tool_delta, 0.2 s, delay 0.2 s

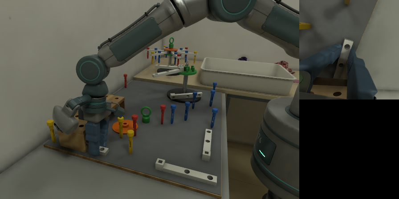R -155 385 467, -4 99 -13, -30 -14 -95, 21. Base. Camera 409, 1 41 91, 100 -3 0

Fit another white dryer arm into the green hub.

R506502496500498518487 B500500500
